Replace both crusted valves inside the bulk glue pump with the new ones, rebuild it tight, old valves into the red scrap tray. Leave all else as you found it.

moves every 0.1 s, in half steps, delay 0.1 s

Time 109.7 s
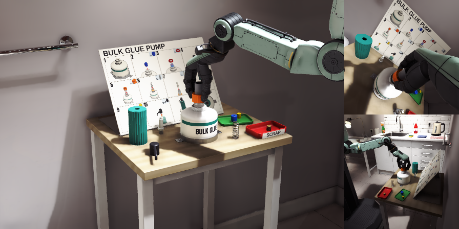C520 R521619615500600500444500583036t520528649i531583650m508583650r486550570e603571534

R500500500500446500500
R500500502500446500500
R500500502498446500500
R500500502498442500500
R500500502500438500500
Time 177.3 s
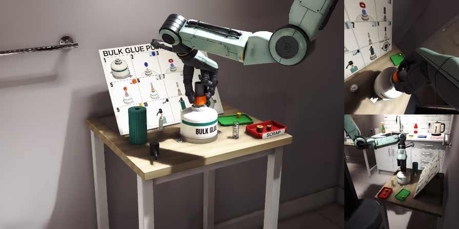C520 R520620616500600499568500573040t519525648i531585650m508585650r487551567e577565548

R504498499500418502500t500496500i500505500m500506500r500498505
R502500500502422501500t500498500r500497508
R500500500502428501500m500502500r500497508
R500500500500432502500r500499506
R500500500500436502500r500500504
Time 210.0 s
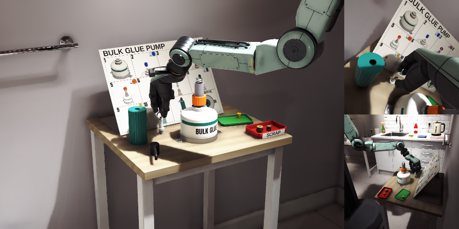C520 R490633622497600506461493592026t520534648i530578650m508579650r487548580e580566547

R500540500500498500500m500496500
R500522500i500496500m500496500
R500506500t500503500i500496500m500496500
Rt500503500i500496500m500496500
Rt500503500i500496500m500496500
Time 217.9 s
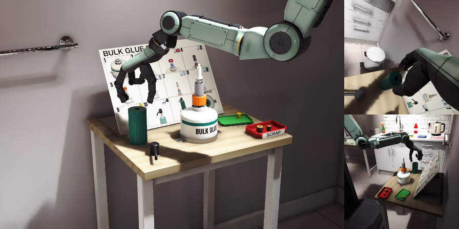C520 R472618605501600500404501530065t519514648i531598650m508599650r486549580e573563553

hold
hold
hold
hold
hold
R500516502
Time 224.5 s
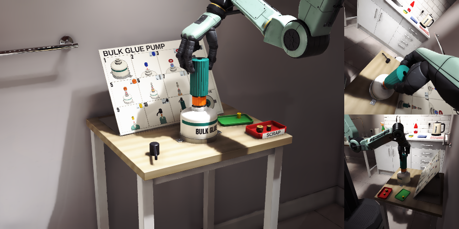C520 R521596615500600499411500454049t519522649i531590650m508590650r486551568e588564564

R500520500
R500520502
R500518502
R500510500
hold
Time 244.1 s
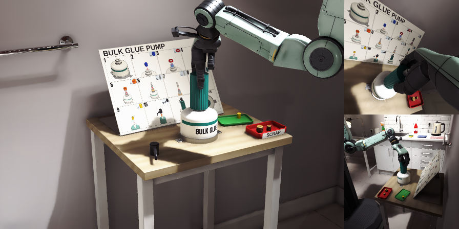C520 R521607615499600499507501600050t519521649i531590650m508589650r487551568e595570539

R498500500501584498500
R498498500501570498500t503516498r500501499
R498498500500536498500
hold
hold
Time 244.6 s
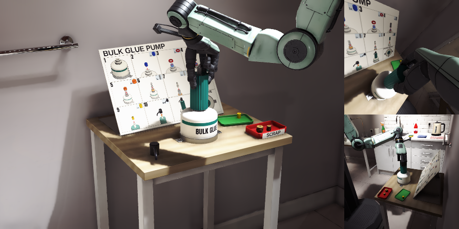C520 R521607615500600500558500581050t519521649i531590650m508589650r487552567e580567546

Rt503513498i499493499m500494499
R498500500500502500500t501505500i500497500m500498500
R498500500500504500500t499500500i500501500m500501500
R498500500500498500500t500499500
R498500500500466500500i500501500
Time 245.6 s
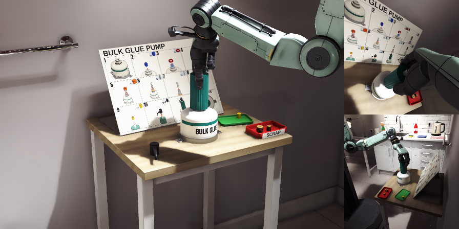C520 R521607615500600499499501600061t519515649i531595650m508595650r487551569e593570540

R500500500502436501500r500499507
R500500500500438502500r500499506
R502500500500440502500r500499505
R500500500500442502500r500499503
R500500500500442500500
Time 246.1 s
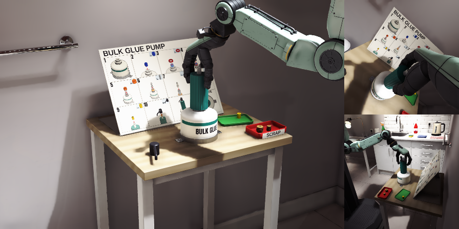C520 R521607615500600500442500581063t519515649i531597650m508597650r487549579e602571536

R500500500500442500500
R500500502498442500500
R500500502498438500500
R502500500500436500500
R500500500500434500500
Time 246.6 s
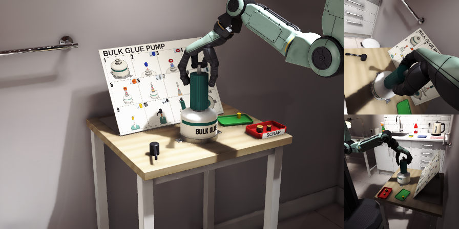C520 R521607615500600500406500535063t519515649i531597650m508597650r487548580e600571541

R500500500498430500500
R500500502498424500500
R500502502500418498500t500504500i500496500m500496500
R500500500500414498500t500505500i500495500m500495500
R500500500498422499500t500505500i500495500m500495500
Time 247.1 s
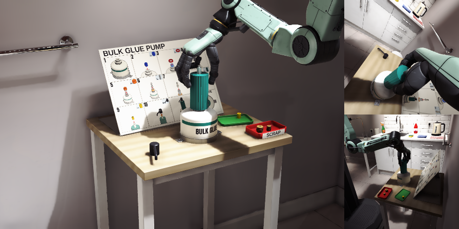C520 R521607615500600501407500464059t519517649i531595650m508595650r487548580e592567556

R500500500498456499500t500504500i500494500m500495500
R500500500500490498500t500499500i500494500m500495500
Ri500499500m500495500
R502500500500514500500t500505499i499497499m500498499
R502500500500550500500t501512498i499494498m500496498r500500497
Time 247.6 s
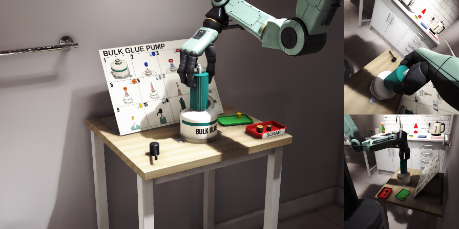C520 R520607615500600500419500441052t519518649i531590651m508589650r487548580e586563565

R502500501500580498500t501517497i499492498m500493497r500500496
R502500500500584500500t501515498i499492499
R501500498502580501500i499490499m500492498r500500497
R501498498502576500500r500500497
R500500500500570500500r500500497
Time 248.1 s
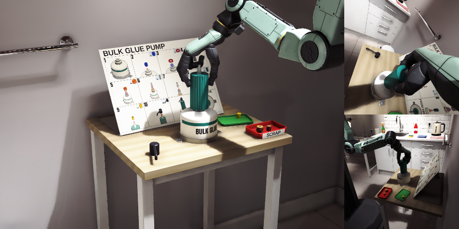C520 R521607615500600500400500508049t518521648i531590650m508589650r487548575e595569549

R500500500500564500500t503515498r500501497
R501498498502562500500i499492499r500501497
R501500498502562500500
R500500498502560500500i499491498r500501497
R500500498502560500500
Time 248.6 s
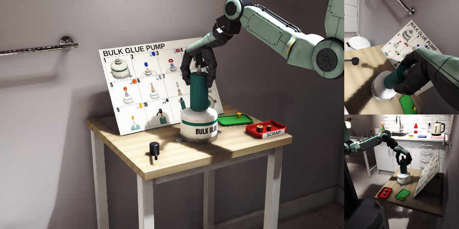C520 R521607616500600499424500564049t519521649i531590650m508589650r487549570e601571538

R500500498500560500500
R500498498500560500500r500502499
R500498498501558498500
R500500498501560498500
R500500498500564500500
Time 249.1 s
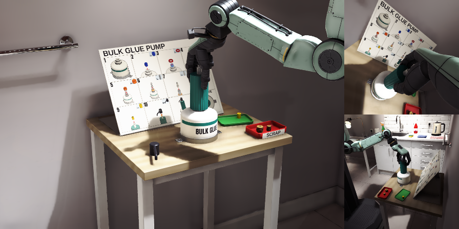C520 R521607616500600500471500596049t519521649i531590650m508589650r487552568e601571536

R500498498500568498500
R498500500500572498500
R498500500500578498500
R498498499500584498500
R498498499500564498500
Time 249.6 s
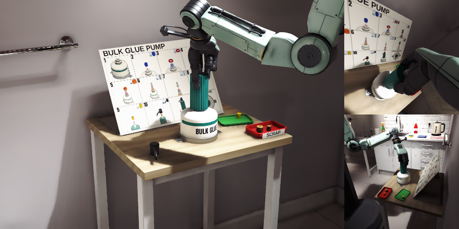C520 R521607615499600500532500595049t520521649i531589650m508589649r487552568e588569542

R498498500500528498500
R498498500500506498500
hold
hold
hold
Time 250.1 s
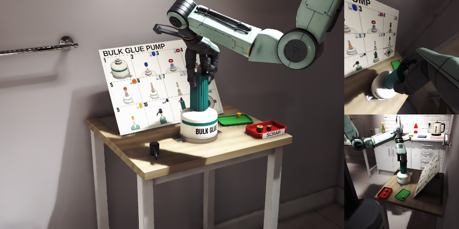C520 R521607615500600500558500582049t519521649i531589650m508589649r487552568e580567546

R500498500500502500500t501511499i499494499m500495499
Rt501503500i500498500m500498500
R498498500500502500500t500499500i500501500m500501500
R498500499500498500500
R500500498500466500500i500501500m500501500
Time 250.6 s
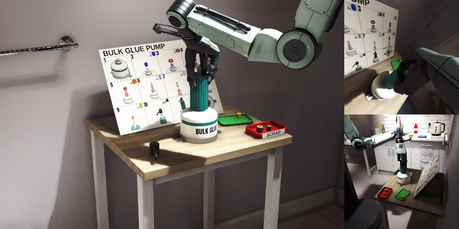C520 R521607615500600500559500581052t519519649i531591650m508590650r487552568e580566546

R500500500500432500500t501499500i500501500
R502500500500420500500t500497500i500503500m500503500
R502500500500422500500t500495500i500505500m500506500r500498504
R500500500500426502500t500497500r500499506
R500500500500432502500m500503500r500499506
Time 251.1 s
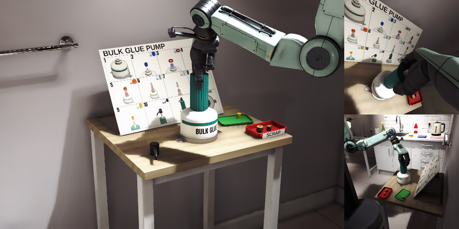C520 R521607615501600499499501600061t519516649i531595650m508596650r487551570e593570540

R502500500500436502500r500499506
R502500500500438502500r500498505
R502502500500440502500t500501500r500498504
R500500500500442502500r500499503
R500500500500442500500
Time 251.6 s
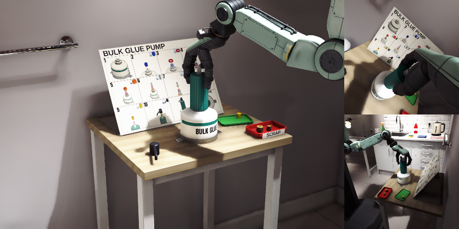C520 R521607615500600500441500581062t519515649i531596650m508597650r487548579e602571536

R500500502500442500500
R500500502498442500500
R500500500498438500500
R500502500500436500500
R500500502500436500500
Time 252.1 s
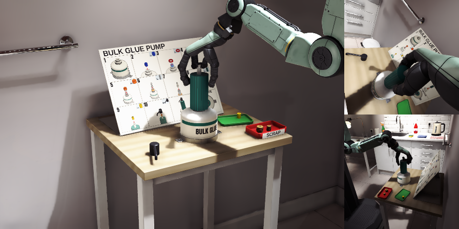C520 R521607615500600500406500535062t519516649i531596650m508597650r487548580e600571540

R500500500498430500500
R500500500498424500500
R500500502500418498500t500503500i499496500m500496500
R500500502500414498500t500505500i499495500m500495500
R500500500498422499500t500505500i500495500m500495500
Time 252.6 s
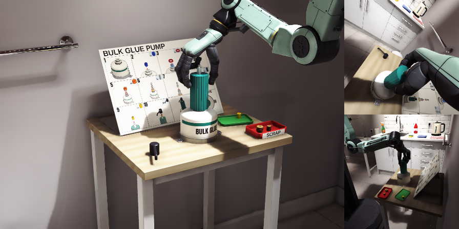C520 R521607615500600501407500464058t519517649i531594650m508595650r487548580e592567556

R500500500498456499500t500504500i500495500m500495500
R502500500500490498500t500499500i500501500m500495500
Ri500501500m500495500
R501500498500514500500t500504499i500497499m500498499
R500502500500548500500t501511498i500494499m500496498r500500497
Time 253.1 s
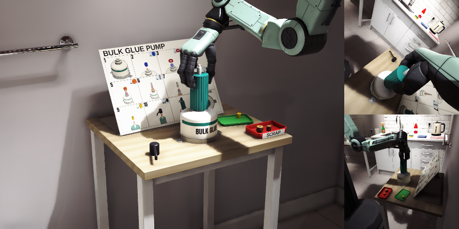C520 R521607615500600500420500440053t519519649i531592650m508590650r487548580e586563565

R500502502500578498500t501516498i499492499m500493498r500500496
R502500500500586500500t501515498
R501500498500582502500t501515498i499492499m500492498r500500496
R500500498500576500500
R500500500502570500500r500500497
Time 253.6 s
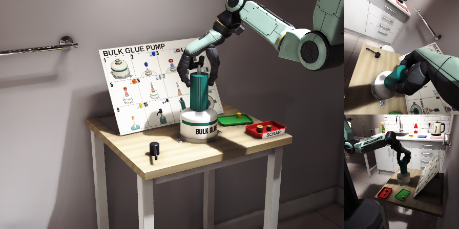C520 R521607615500600499400500508049t519522648i531590650m508590650r487548574e595569550

R500500500502564500500r500501497
R500500498502562500500
R500500498502562500500r500501497
R500500500502560500500
R500500500502560500500t502515498r500501498
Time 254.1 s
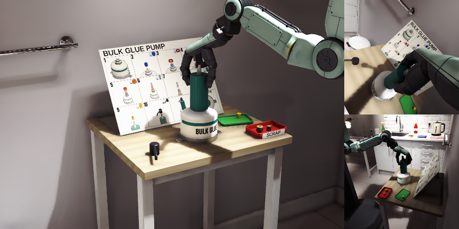C520 R521607615500600499424500565049t519521648i531590650m508589650r487550570e601571538

R500500498500560500500
R500500498500558500500r500502498
R500500500500558500500
R500500500500560500500
R498500500500564498500
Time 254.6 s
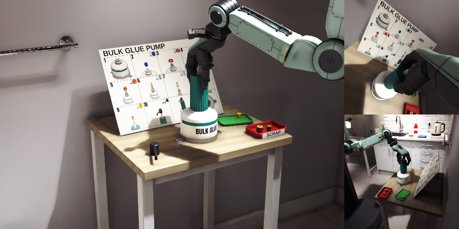C520 R521608615499600500471500596049t520521648i531590650m508589650r487552567e601571536

R498500500500568498500
R500500500500572498500
R500500500500578498500
R498500500500584498500
R498500500500562498500
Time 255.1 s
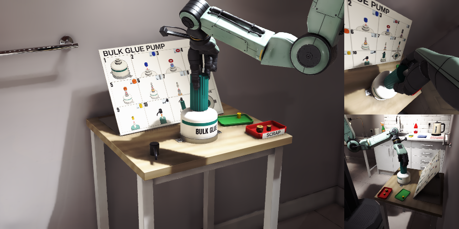C520 R521608615500600500540500592049t520521649i531590650m508589650r487552567e588569542

R500498500500526498500
R500498500
hold
hold
R500500500500500500500
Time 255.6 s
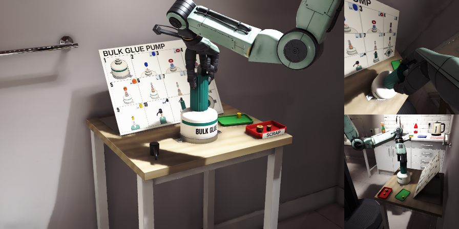C520 R521608615500600500558500582049t519521648i531590650m508589650r487552567e580567546

Rt502511499i499495500m500495499
R500498500500502500500t501503500i500498500m500498500
R500500500500504500500t500499500i500501500m500501500
hold
R500500500500494500500i500501500m500501500
R500500500500462500500t500499500i500501500m500501500
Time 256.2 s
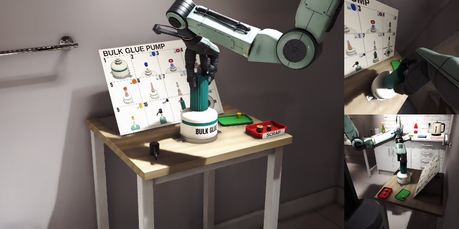C520 R521608615500600500558500581053t519519649i531591650m508591650r487552567e580566546

R500500500500430500500t500497500i500503500m500503500
R502500500500420500500t500495500i500505500m500506500r500498504
R502500500500424500500t500497500r500498506
R500500500500426502500m500503500r500499506
R500500500500430502500r500499507
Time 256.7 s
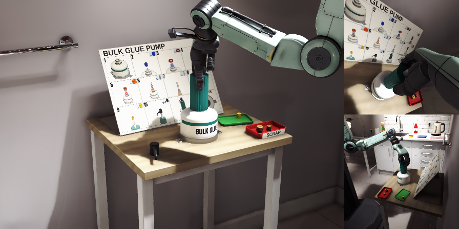C520 R521608615501600500498500600062t519515649i531596650m508597650r487550572e593570540

R500500500500436502500r500499506
R500500500500440502500r500499505
R502500500500440502500
R500498500500440502500
R500500502500442502500
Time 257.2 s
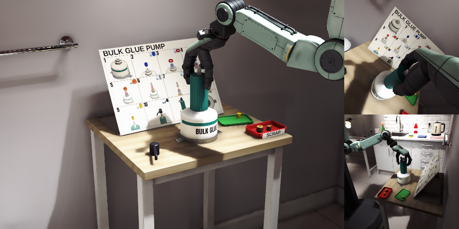C520 R521608615500600500441500580063t519515649i531596650m508597650r487549580e602571536

R500500502500442500500
R500500500498440500500
R500500500498438500500
R502500500500438500500
R500500502500434500500
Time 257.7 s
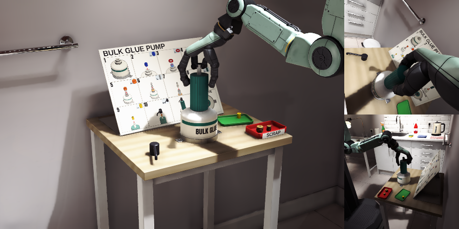C520 R521608615500600500406500534063t519515649i531596650m508597650r487549580e600571541

R500500502498428500500
R500500500498424499500m500499500
R500500500500420498500t501504500i500496500m500496500
R500500502500412498500t501505500i500495500m500495500
R500500502498424499500t500505500i500495500m500495500
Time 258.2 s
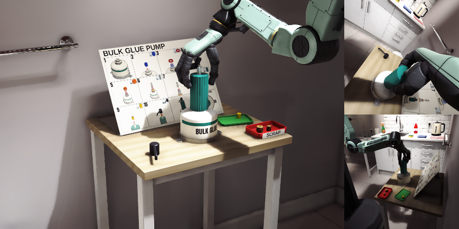C520 R521608615500600501407500462058t519517649i531594650m508595650r487549580e592567557

R500500500498462499500t500504500i500495500m500495500
Rt500504500i500495500m500495500
R501500498500502500500t500499500i499500500m500498500
R502500500500518500500t500509499i499496500m500496499r500500499
R502500500500552498500t502521496i499490498m500491497r500500496
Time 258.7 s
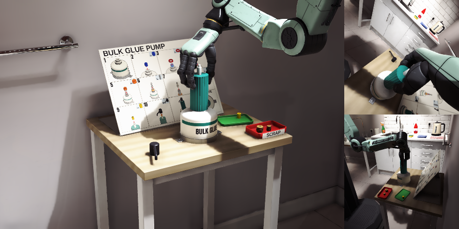C520 R521607615499600500419500442052t519519649i531590650m508590650r487549580e586563565

R500500500500578498500t503532493i499485497m500485495
R502500500500584500500t503530493r500500496
R501500498502580501500t503531493i498484497m499484496r500500497
R500500498502576501500m499484495r500500497
R500500500502570500500r500500497
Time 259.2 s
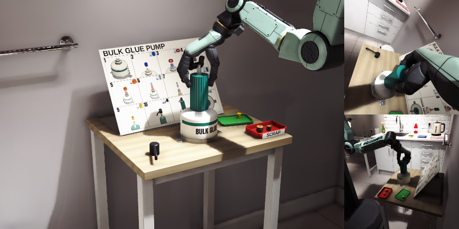C520 R521608615500600499400500509048t519522649i531589650m508589650r487549574e596569549

R500500500502566500500r500501497
R500500500502564500500
R500500500500562500500r500501497
R500500500500560500500
R500500500502558500500
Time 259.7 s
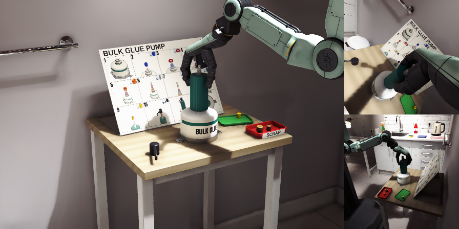C520 R521608615500600499425501566048t519522649i531589650m507589650r487550569e601571537

R500500500502558500500r500502499
R500500500500560500500
R500500500500556500500
R500500500502534500500
hold
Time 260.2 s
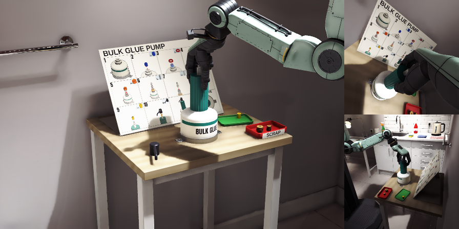C520 R521608615500600500469500595048t517522649i531588650m508589650r487552568e601571536

Rt506531492
hold
R500498500500504500500
R500498500500514500500
R500500500500524500500
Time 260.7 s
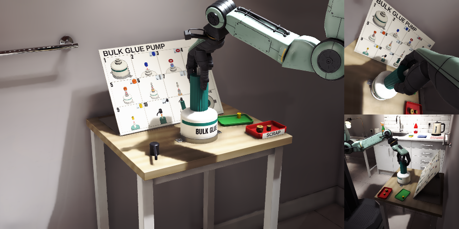C520 R521608615500600500472500596048t518522648i531589650m508589650r487552568e600571536

R502500500500528500500t507531492
R500498500500530500500
R500498500500530500500
R500498500500530500500
R502498500500530498500
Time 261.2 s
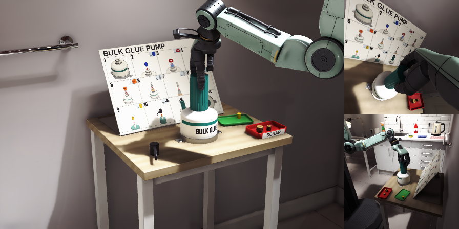C520 R521608615499600500495500600048t516522648i532588650m508589650r487552568e596571538

R502498500500530498500t512531492m499483495
R504498499500524498500t515531493
R506498500500516500500t518531493
R502498500500498500500
Rt521532493i495486497
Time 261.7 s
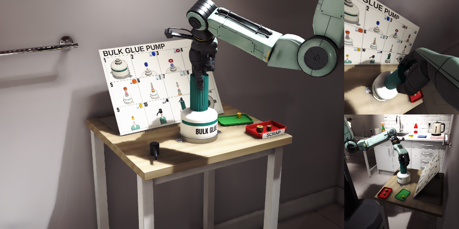C520 R520608615500600501514499599047t510523648i533587650m509590650r487552568e592570540

hold
Rt520532492i495485496
hold
R500498500500502500500t516523496i497489498m499488497
R500498500500492500500t505507500i499497500m500496500
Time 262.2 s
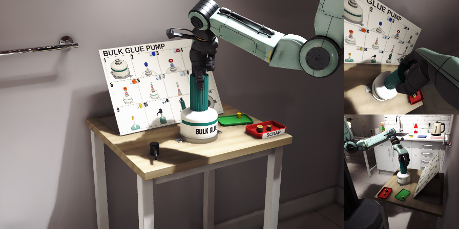C520 R520608615500600501509499600047t512522648i532588650m508590650r487552568e593570540

R500498500498484500500t499500500i501500500m500501500
R500500500498490500500t499500500i500501500
R500500500500498500500t499500500m500501500
Rt499500500i500501500m500501500
Rt499497499i500503500m500503500
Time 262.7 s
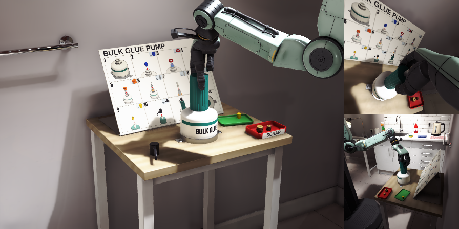C520 R520608615500600500500500600052t513519648i532590650m508591650r487552568e595570539

R500498500500502500500t502494500i500507500m500507500r500498504
R500490500500514500500t505493500i499508500m500508500r500497507
R500478500500524500500t506496501m500504500r500497508
R500458498500516498500t504499500r500499506
R500440498t502501500r500500504
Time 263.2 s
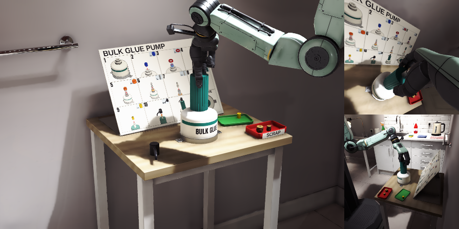C520 R521605615499600500510500600067t517513648i531598650m508599650r487549575e592570540

R500426502500496500500t501501500i499500500r500500503
R505422505502492500500
R519440518502492500500
R536472534502492500500t501502500i500499499m500498499
R552510551502490500500t501505500i500495499m500494499
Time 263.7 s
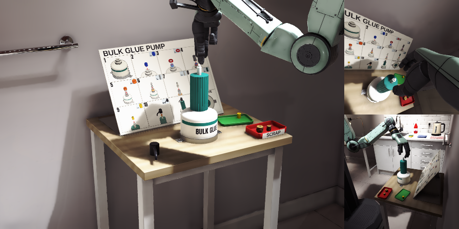C520 R522587617500600501507499600066t519514649i530599650m508599650r487548579e588569543

R565538560502488500500t501509500i500492500m500491500
R567556561504488499500t500511500i500490500m500490500
R565566560504488501500t500511500i500489500m500489500
R562574556504488501500t500510500i500489500m500489500
R560578555504488501500t500509500i500490500m500494500
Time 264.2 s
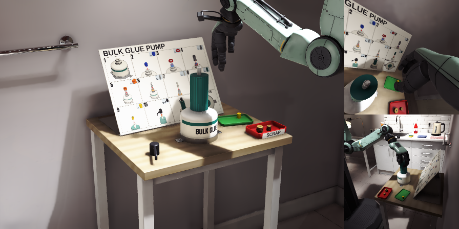C520 R540599635500600503495497600038t520527649i530585650m508584650r487548579e598570541

R557582552504488501500t500502500i500496500m500495500
R554584550504490501500t500503500i500497500m500496500
R551590547504490501500i500499500m500499500
R546592542504488501500t501512497i499494499m500496498r500500498
R540592535504488499500t500502500i500499500m500499500r500500501
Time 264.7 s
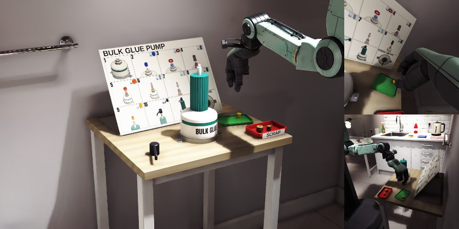C520 R555622649499600505484495599024t520534649i530577650m508577650r487548579e603571539

R532588529504490499500t500505498i500498499m500497499r500500499
R519570518502492501500t501512497i500495499m500493498r500501497
R508548506t499497501i501501501m500501501r500500501
R502524501502498500500
Ri500504501
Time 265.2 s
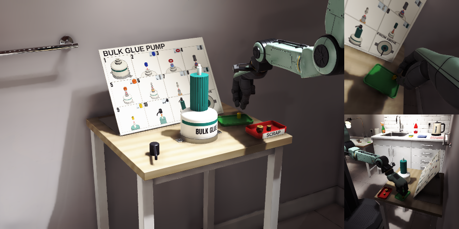C520 R561640654498600506476494597008t521545646i530572649m508572648r487549577e603571543

hold
R500502498
hold
hold
hold
R493512504
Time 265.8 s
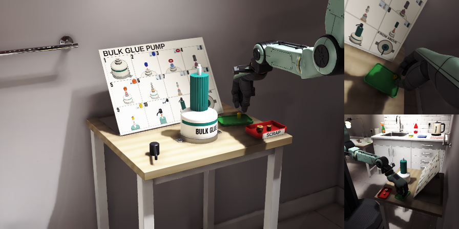C520 R561641654498600507476493597021t519536649i530576650m508576650r487548580e603571543

R487524507500498500500t500502500i500498500m500498500
R491530506500496500500t500505500i500495500m500495500
R497528503t500505500i500495500m500495500
R500516500t500505500i500495500m500494500
Rt500504500i500495500m500494500
